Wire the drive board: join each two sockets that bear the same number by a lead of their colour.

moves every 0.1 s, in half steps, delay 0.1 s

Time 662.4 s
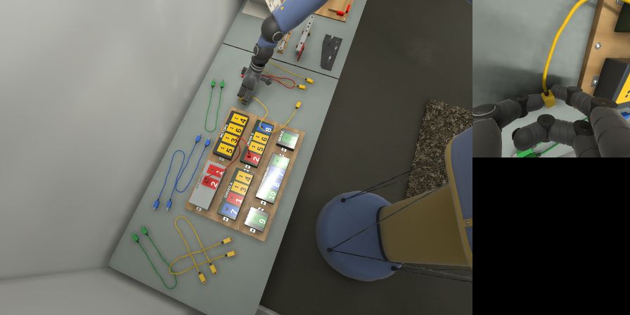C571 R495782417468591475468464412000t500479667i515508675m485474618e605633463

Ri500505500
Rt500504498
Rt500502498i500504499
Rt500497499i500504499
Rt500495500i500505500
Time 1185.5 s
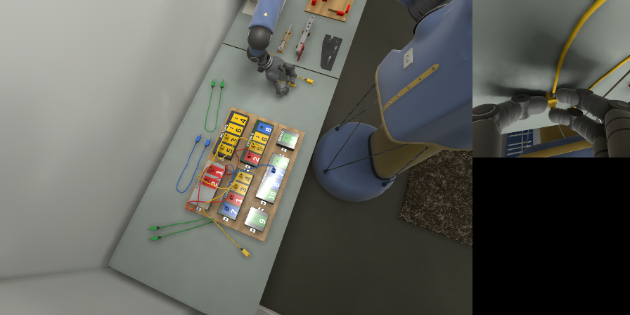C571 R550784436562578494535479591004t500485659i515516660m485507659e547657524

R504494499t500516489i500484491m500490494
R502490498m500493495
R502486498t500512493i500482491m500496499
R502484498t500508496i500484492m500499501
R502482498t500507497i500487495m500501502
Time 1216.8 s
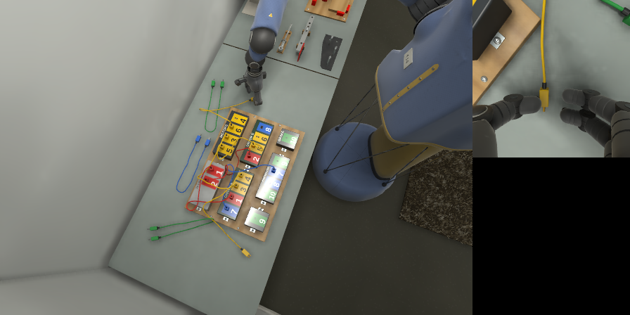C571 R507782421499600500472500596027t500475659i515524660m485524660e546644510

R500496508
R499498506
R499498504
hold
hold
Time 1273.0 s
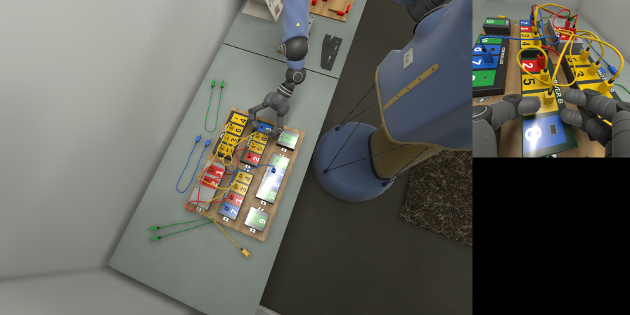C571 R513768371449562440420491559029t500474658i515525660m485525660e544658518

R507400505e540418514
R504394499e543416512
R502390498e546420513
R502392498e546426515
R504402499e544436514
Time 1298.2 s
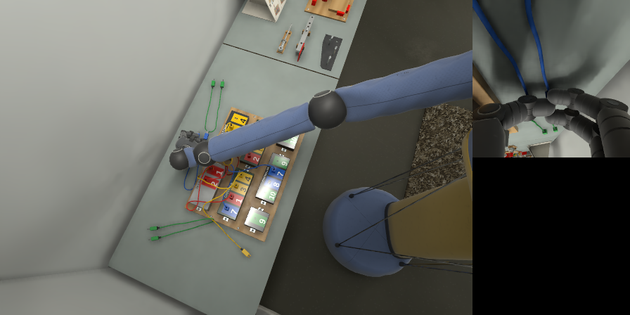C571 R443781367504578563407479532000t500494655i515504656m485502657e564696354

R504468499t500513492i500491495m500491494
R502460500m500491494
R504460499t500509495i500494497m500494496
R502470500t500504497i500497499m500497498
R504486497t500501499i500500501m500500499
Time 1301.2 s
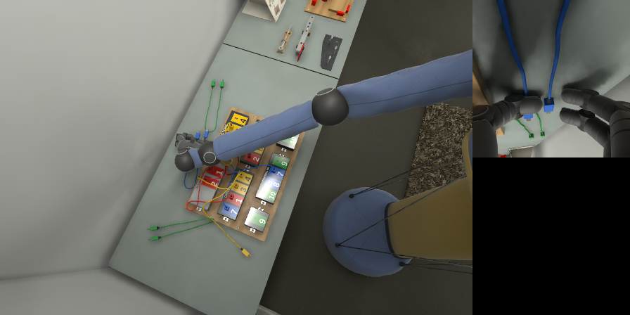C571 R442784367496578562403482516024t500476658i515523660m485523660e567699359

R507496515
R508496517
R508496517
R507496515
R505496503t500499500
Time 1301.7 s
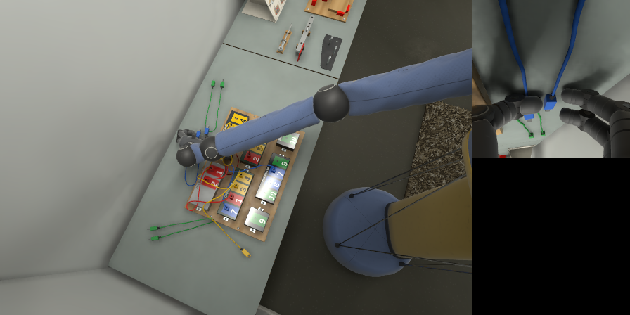C571 R443784371496578562403482516024t500476658i515523660m485523660e569701363

R501496494
R499496486500500500500
R499496486
R500500490
R501502496
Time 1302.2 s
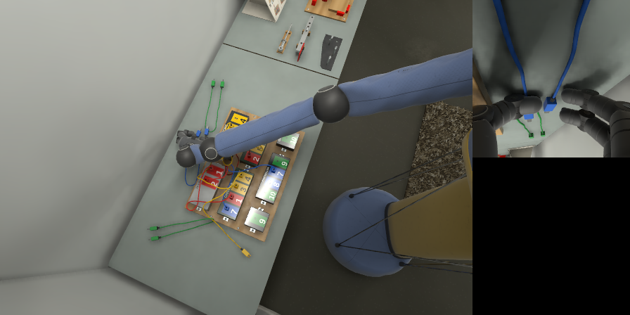C571 R443784370496578562403482516025t500476658i515523660m485523660e569701362

Rt500500501
hold
hold
R502494508500506500500
R501490516500512500500
R502490518500516500500t500501500
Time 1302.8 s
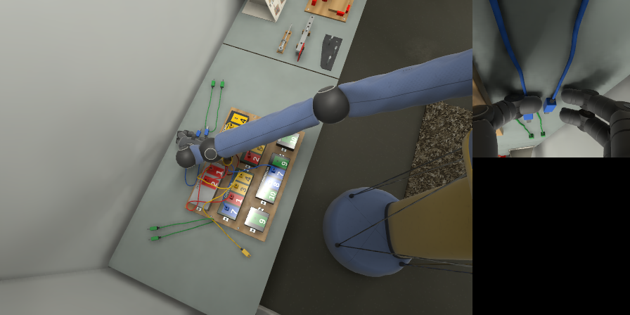C571 R443784370496578562403482517025t500476659i515523660m485523660e568700361

R503494514500514500500
R504496509
R505500505
R506504501m500499500
R504504499t500499499
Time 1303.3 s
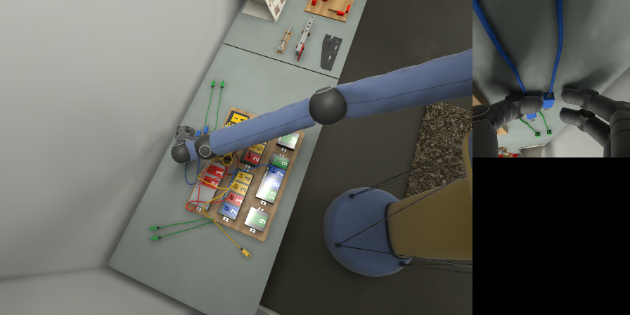C571 R443784374502579562405482526024t500476659i515523660m485523660e565697358

hold
hold
hold
R504496499
R504492499t500500501i500500501
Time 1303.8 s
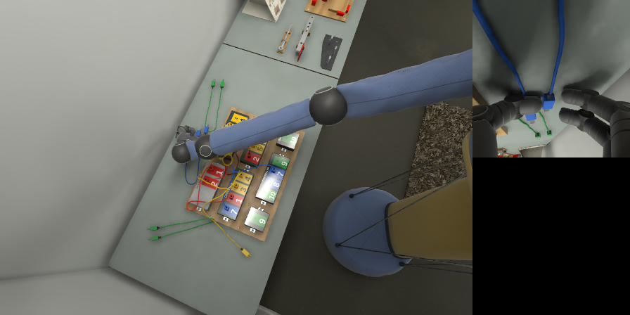C571 R443784374502579562405482526024t500476658i515523660m485522660e565696358

R504492501
R505494503
R505496503
R504498499
hold
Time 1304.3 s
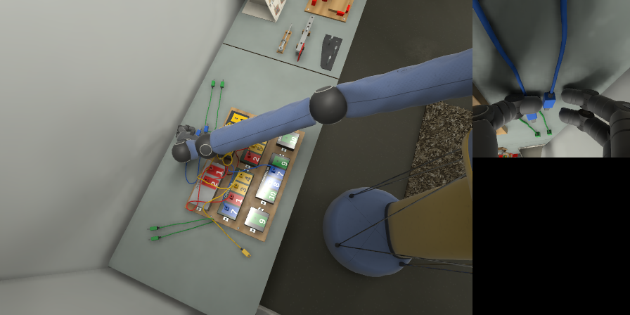C571 R443784375502579562405482526024t500476659i515523660m485522660e566697359

hold
hold
R504496499500506500500t500499500
R504496501500510500500
R504496501502512500500
R505496503502512500500
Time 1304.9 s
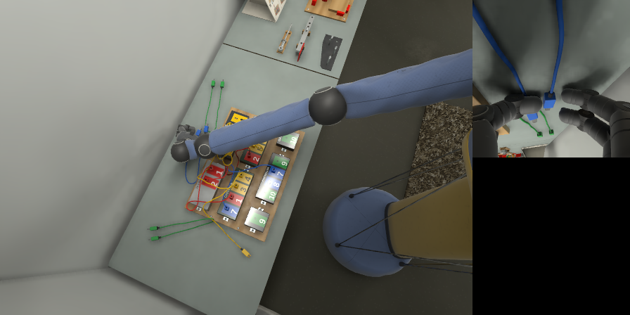C571 R443784375504579561406482529024t500476659i515523660m485522660e564696357

hold
hold
hold
hold
R504498499t500505500i500495500m500495500
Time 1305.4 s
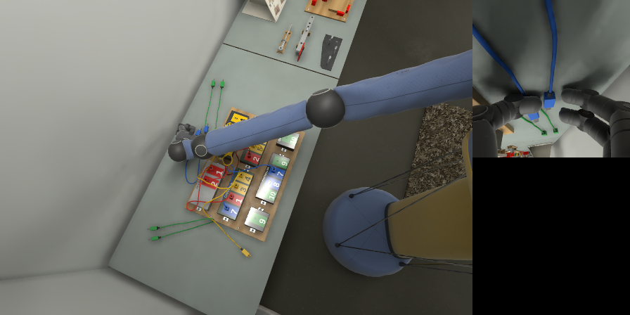C571 R443784375508578562408482534024t500475659i515523660m485522660e562693354

hold
Rt500505500i500495500m500495500
Rt500504500i500495500m500495500
Ri500495500m500495500
Rt500503500i500495500m500495500
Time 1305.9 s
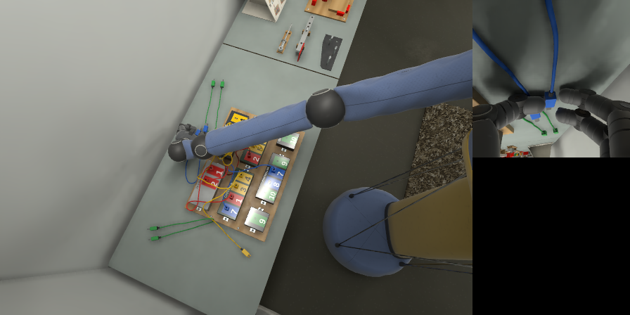C571 R443784375508578562408482534015t500481659i515519660m485517660e562692354

Rt500503500i500495500m500495500
Rt500504500i500495500m500495500
Rt500501500i500498500m500495500
Rt500499500i500500499m500495500
Rm500495500
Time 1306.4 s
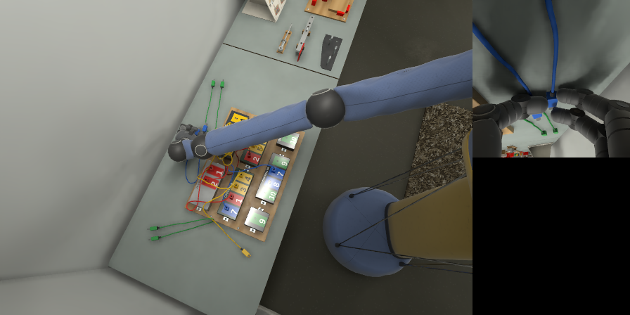C571 R443784375508578562408482534006t500484659i515516660m485510660e562692354

Rm500495500
Rt500502499i500499500m500500499
Rt500504498i500497500m500499499
Rt500506497i500495499m500498498
Rt500506497
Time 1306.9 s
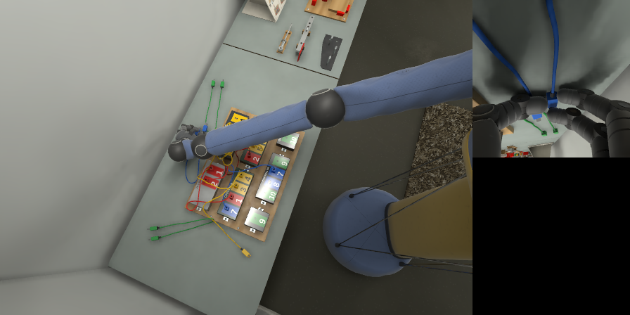C571 R443784375508578562408482534004t500484658i515517659m485505659e562692354

hold
Ri500494498
hold
hold
R506500499m500499499
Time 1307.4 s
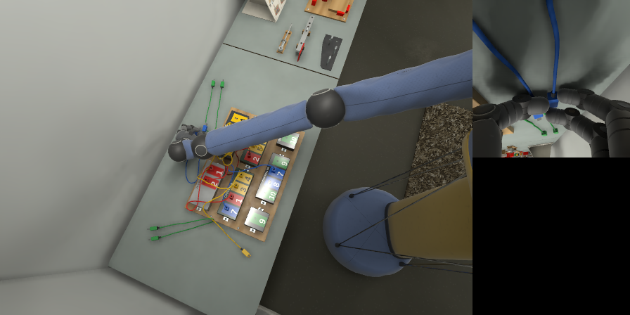C571 R443784375508578562408482534002t500486658i515517660m485503658e562692354

R506502499
R504504499
hold
R506504499
hold
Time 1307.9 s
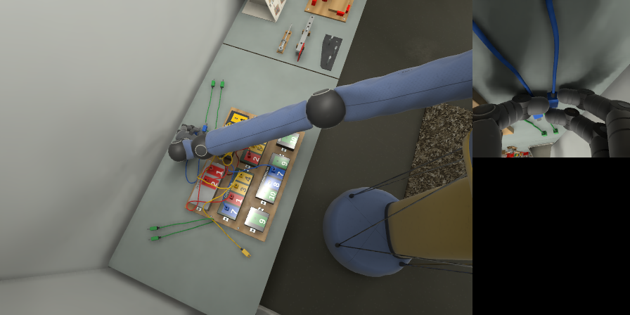C571 R443784375508578562408482534001t500486658i515517659m485502658e561692353

hold
R504500499
R502496500
R502492500
R504490499
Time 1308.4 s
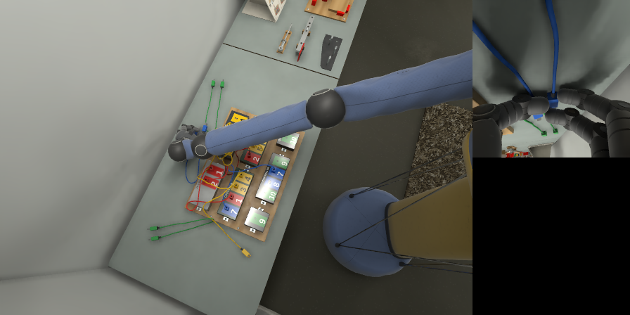C571 R443784375508578562408482534001t500486658i515517659m485502658e561692354

R502488500
R496486501t500503499i500495499m500501501
R488488500t500502499i500496499m500502501
R482492502
R482492502m500501501
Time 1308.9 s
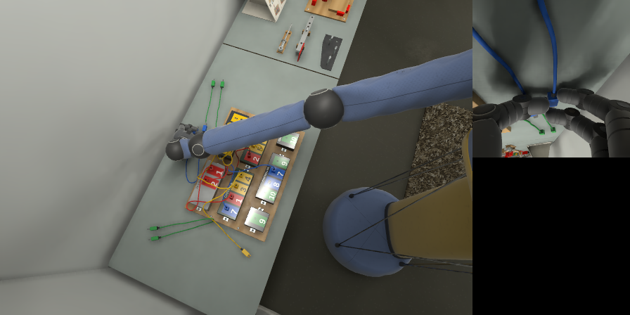C571 R441783376508578562408482534002t500486658i515517661m485503658e559690352

R492492500t500503499i500496498e446404425
R502490498i500495498m500499500e463430448
Rt500504498e483468479
Rt500503498
Rt500502499i500496498m500501500
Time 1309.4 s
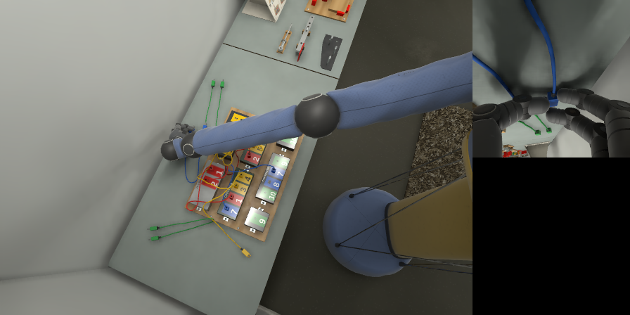C571 R437783376508578562408482534001t500486658i515517661m485503659e550672338

hold
hold
R507492496498496500500e520536539
R507490494500490500500e534566569
R510492500500486500500e536564566
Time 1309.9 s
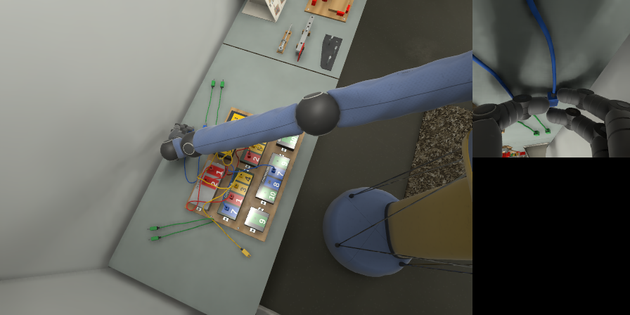C571 R436783376507579561407483533002t500486659i515517661m485504659e551675341

R504492499500486502500t500503498m500499500e521530534
R499494496500486502500i500495498e506508511
R500498492500488500500t500502498i500496498
R501500496t500502499
Rm500501500
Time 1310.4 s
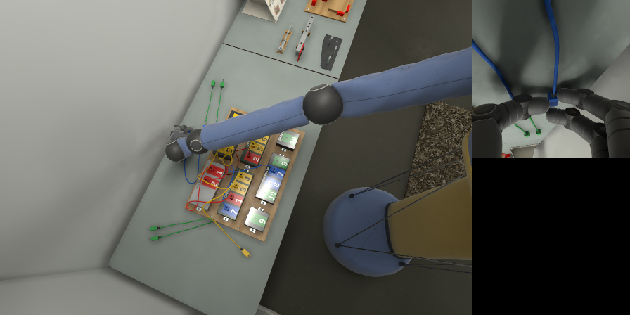C571 R436783375499578562404482521002t500486658i515517661m485503659e559688355

R504500499
R504498499
hold
hold
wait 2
R506494499
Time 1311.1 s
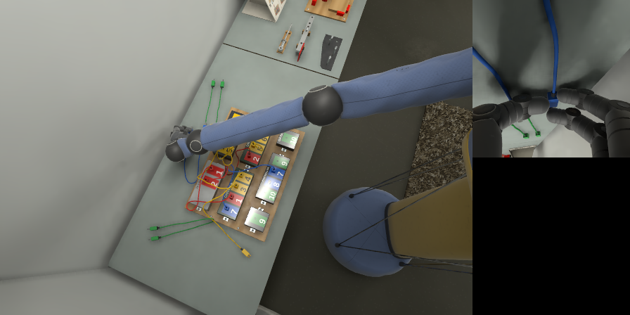C571 R435784375499579562404482521002t500486658i515517661m485504659e558687353

R508494498
hold
hold
R505494497
hold
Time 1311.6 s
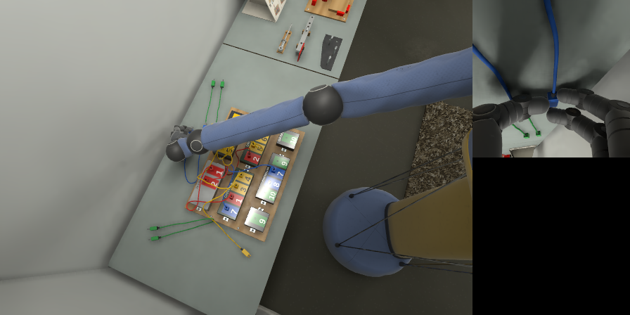C571 R436784375499579562404482521002t500486658i515517661m485504659e559688354

Rt500502499i500497499
Rt500501500i500499500
Rt500499500i500501500m500501500
Rt500497500i500502500m500503500
Rt500496500i500504500m500504500
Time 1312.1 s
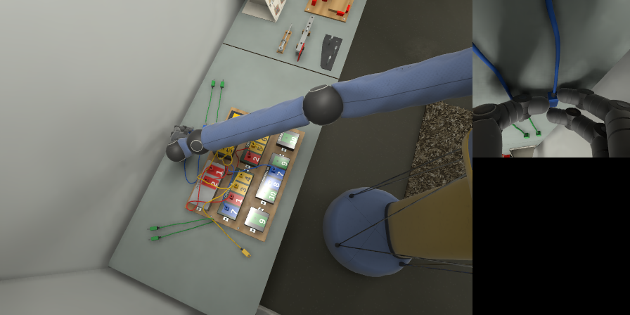C571 R436784375499579562404482521003t500486659i515517661m485505659e559688355

Rt500492500i500508500m500512501
Ri500505499m500514501
Ri500501499
Ri500498499
hold
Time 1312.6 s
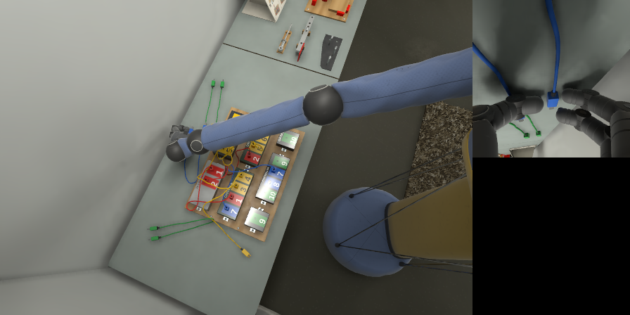C571 R436784375499579562404482521021t500478658i515523660m485519660e559688354

hold
Ri500499500m500501500
hold
R504496499
R504498499
R506500499
R506500499
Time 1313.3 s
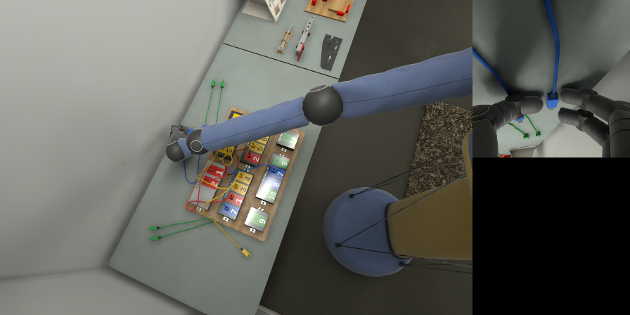C571 R436784375499579562404482521021t500477659i515521660m485521660e559688354

hold
hold
R506494499
R506492499
R500492502500498502500
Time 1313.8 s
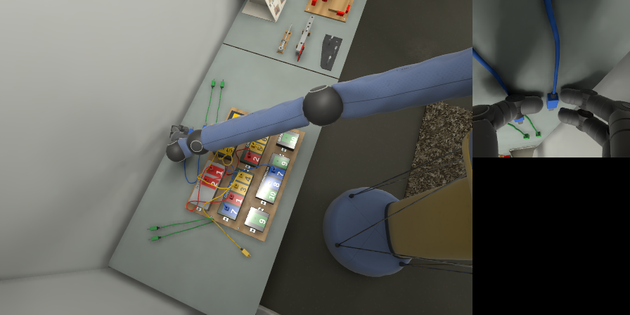C571 R436784375499579562404482521021t500477659i515521660m485521660e558688354

R497492505501498506500
R499496504
R502500500
R504502497
R503500495
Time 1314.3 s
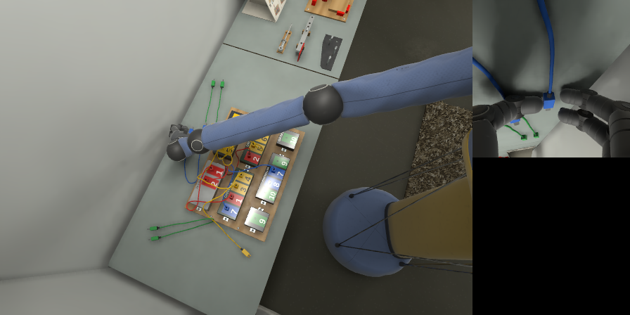C571 R434784376497578562404480521021t500477659i515521660m485521660e559688355

R505500497
hold
R506500499
Ri500500501
Ri500501502
R506498499501498494500
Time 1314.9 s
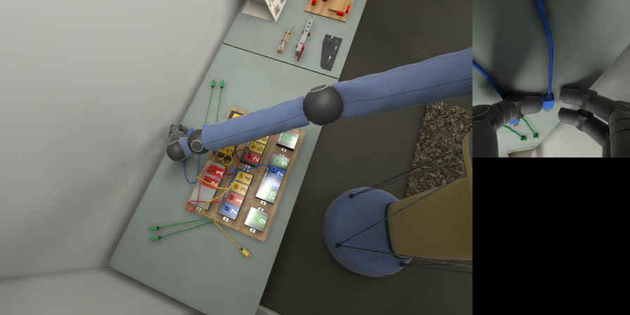C571 R434785376497578562404480521021t500477659i515521659m485521660e558688354

R508496498500496490500t500501500
hold
Ri500501502
R510500500500500498500
hold
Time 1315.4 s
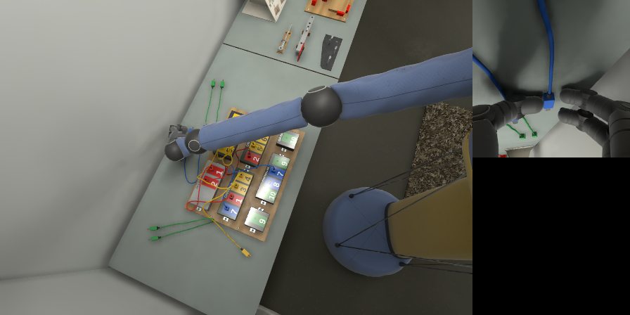C571 R434784376499579562403483519020t500478658i515521660m485521660e557685352

hold
Rt500504500i500497501m500496500
Rt500505500i500496501m500495500
hold
R510500498t500503500i500495500m500495500
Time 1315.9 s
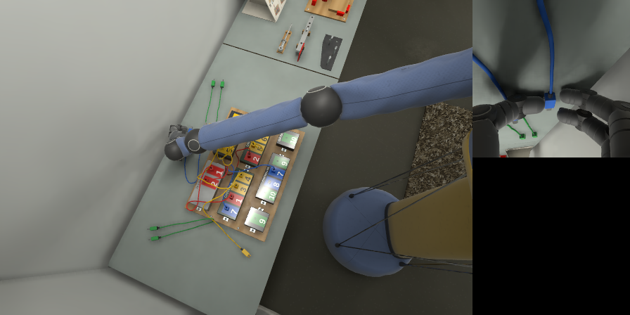C571 R434784376499579561403484519016t500481658i515520660m485518660e556684351

Rt500503500i500495500m500495500
Rt500503500m500495500
Rt500503500i500500501m500495500
Rt500503500m500495500
Rt500504500m500495500
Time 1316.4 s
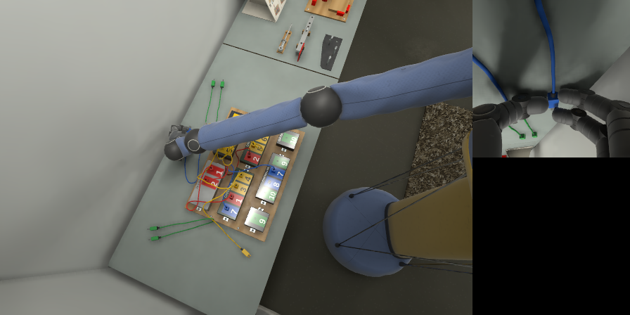C571 R434784376499579561403484519007t500485659i515518660m485512660e556684351

Rt500504500i500501501
Rt500500499i500499500m500500499
Rt500502497i500496499m500499498
Rt500504496i500494498m500497497
Rt500505496i500493498m500496498
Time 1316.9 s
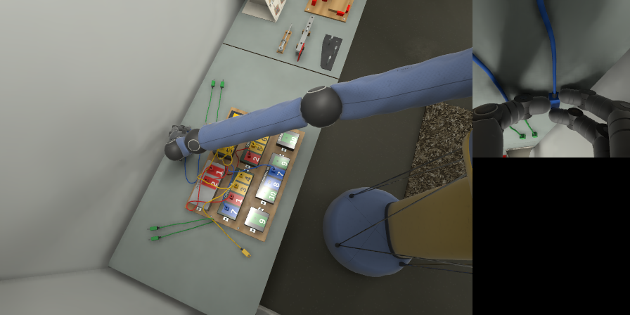C571 R434784376499579561403484519003t500487658i515519659m485508659e556684351

hold
Rt500506497
Rm500499500
hold
Rm500499500
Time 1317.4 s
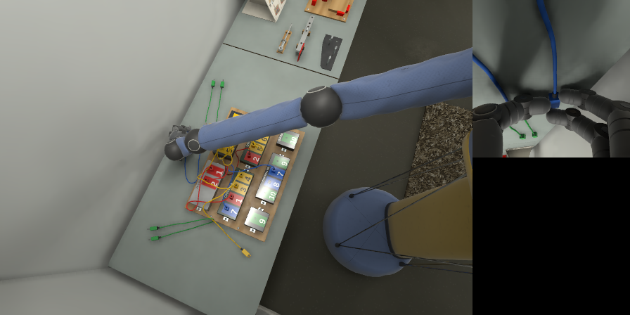C571 R434784376499579561403484519001t500488658i515519659m485504657e556684351

hold
hold
R510502498
hold
hold
R508498498502500502500
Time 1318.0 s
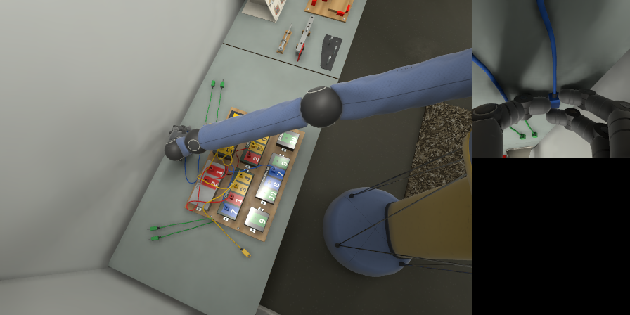C571 R434784376499579561403484519001t500488658i515519659m485503657e556684351

R506496499503500504500
hold
Ri500492498m500499500
R508496498
hold
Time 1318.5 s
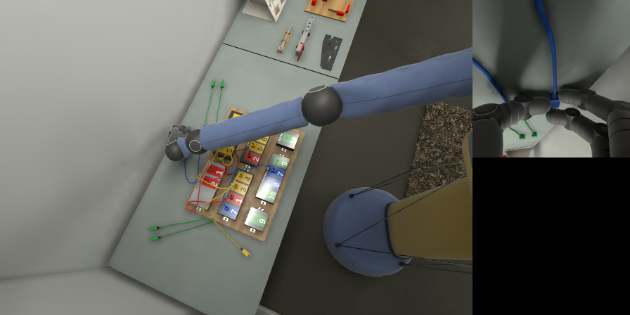C571 R434784376498578562404482519001t500488658i515519660m485503657e557686352

hold
R508494500t500508496i500490496m500498499
R508490500t500510495i500488495m500496498
R508486500t500509495m500497498
R506482499500500502500t500505497i500490495m500499500
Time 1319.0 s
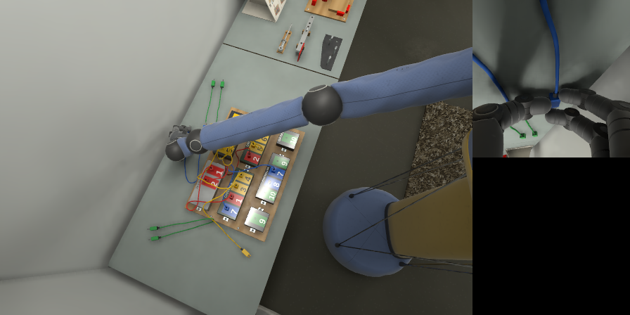C571 R434784376498578562403482519000t500489658i515520661m485502657e558687353

R506480499t500504498i500491496m500501501
R506478499
R504480497t500504498
R504484497
hold
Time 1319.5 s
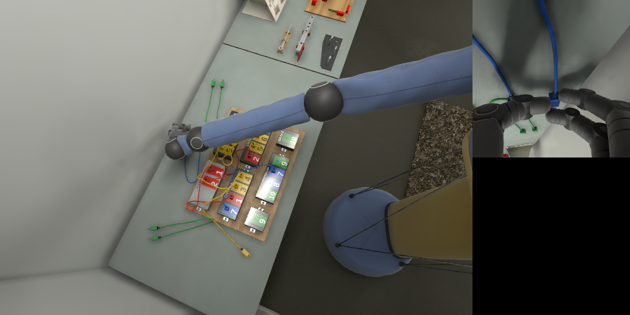C571 R434780376497578562404481519000t500488659i515519661m485503658e560689358

hold
hold
R504494499
Rt500505497i500491495m500499499
R504492499t500507495i500489494m500498498
R505488497
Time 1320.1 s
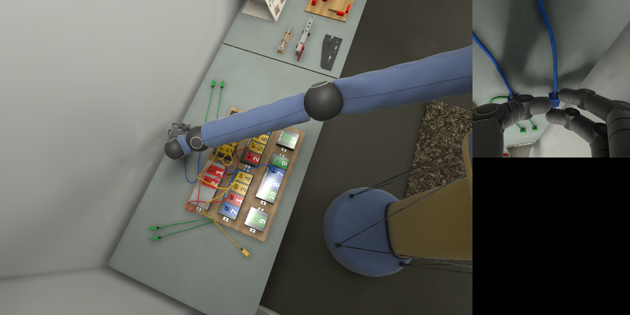C571 R434779376497578562404481519000t500488659i515519661m485503658e560689358

R507484496t500508496i500488494m500497499
R509482496
R513476493
R515474493
R513482495
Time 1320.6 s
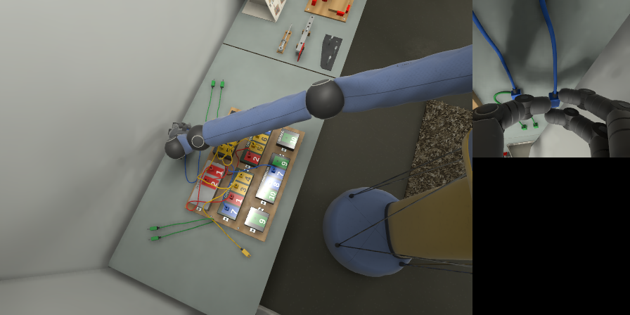C571 R436776375497578562404481519000t500488659i515519661m485502658e562691362

Rt500510494i500486493m500496498
Rt500508495i500487494m500498499
hold
hold
hold
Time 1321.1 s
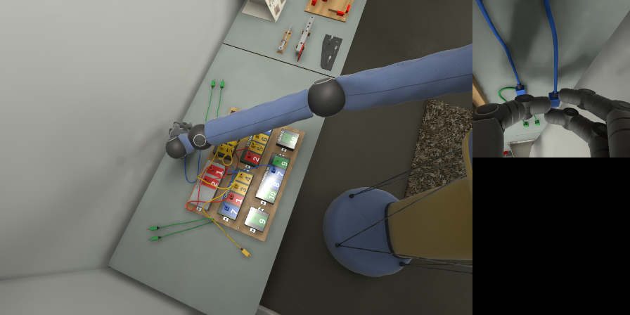C571 R437774375497578562404481519000t500488659i515519661m485501658e563693364

R502496500
hold
hold
hold
R509472494501500506500
R514448491503498516500
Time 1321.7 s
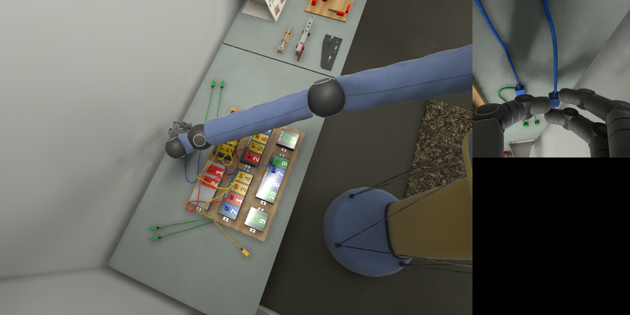C571 R437774375497578562404481519000t500488659i515519661m485501658e563693363

R517440492503496526500t500509495i500486493
R519444492503496534500t500511494i500485492m500496498
R517450492502496538500t500513492i500483490m500495496
R515454493502494540500t500514491i500482490m500493496
R513456493500492541500t500516489i500480488m500492494
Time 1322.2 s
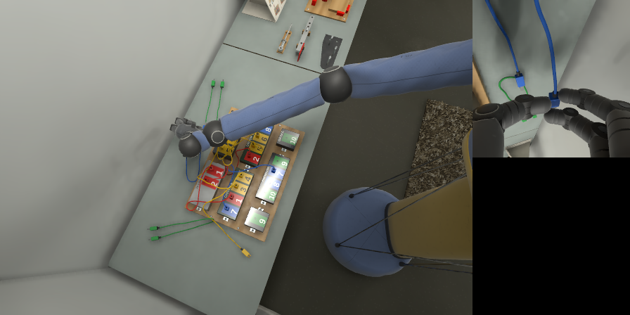C571 R440762373477575563410459516000t500489660i515519661m485501658e575701382

R513456495498492539500t500518488i500479488m500491494
R516458497496490540500i500479487
R514460497496488540500i500478487
R514460499493486538500m500491494
R514460499491486537500
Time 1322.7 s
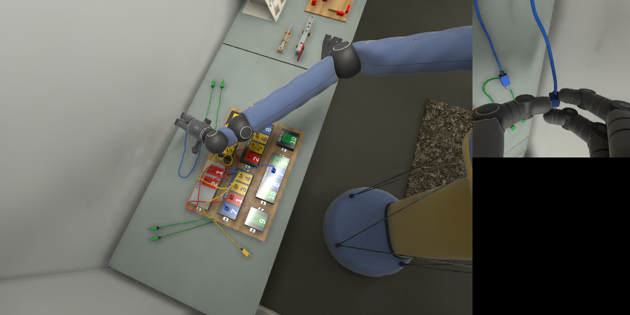C571 R442751372448563558429431511000t500489660i515519661m485500657e586699406

R515460501489484535500
R515458501486482533500
R513456503484480532500e550484567
R513458503482478530500e556488564
R514454507479476527500
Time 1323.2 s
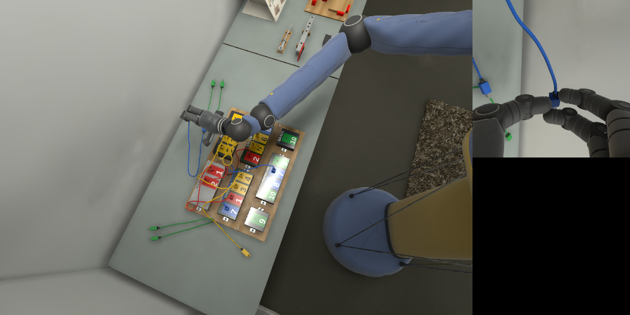C571 R445741373424549542451414512000t500489660i515519661m485499658e595693425

R514456507478476523500
R514454509475474519500e572500555
R512452510475474515500e566488554
R511450514471472510500e562480555
R511450512468472504500e551472551
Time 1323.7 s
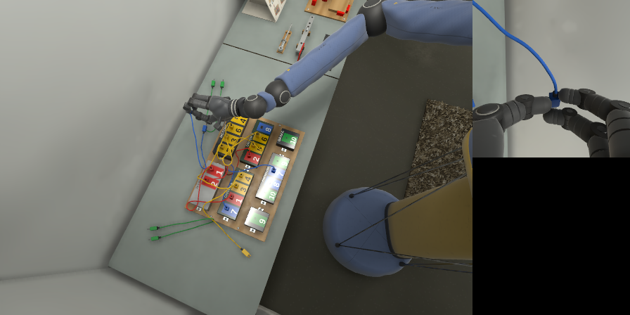C571 R448730374410540515464410522000t500489660i515519661m485499658e612691440

R511452516467474499500e541464549
R509450516468476494500e527458543
R509452516469476488500
R509450516468478484500
R510450518467482480500
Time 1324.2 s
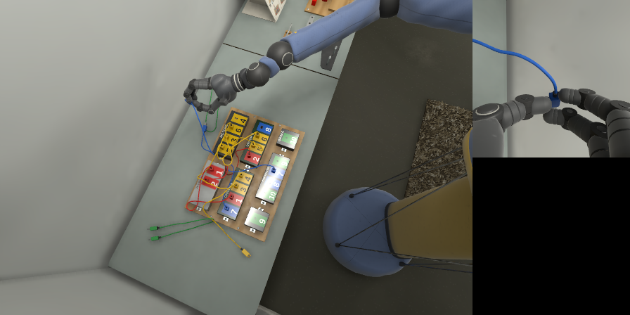C571 R450719377410542484456419538000t500489660i515519661m485499658e621682452

R509452516469484476500
R508454519470486473500
R508454519472488471500
R508454519472490471500
R508452519473492469500
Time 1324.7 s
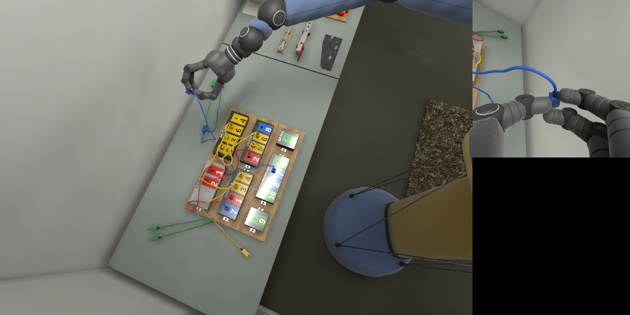C571 R452708382424551461435442550000t500489660i515519661m485499658e619672457

R508452519473494469500e459460498
R508452519475496466500
R510450518475496466500
R509448516477496466500
R510444520477498466500
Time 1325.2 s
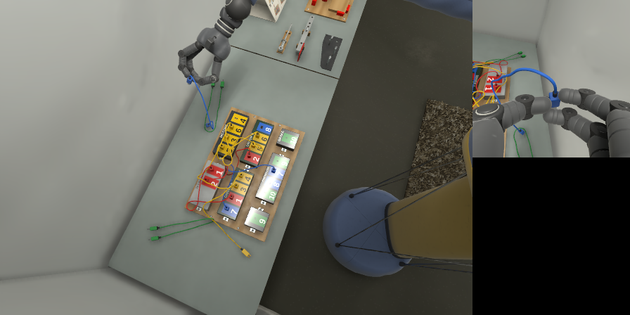C571 R455697386441559445421475557000t500489660i515519661m485499658e610663457

R510444518479498469500
R509460513488498480500t500518489i500477486
R505480503496500491500
Rt500516490i500478487m500492494
Rt500513492i500481489m500495496
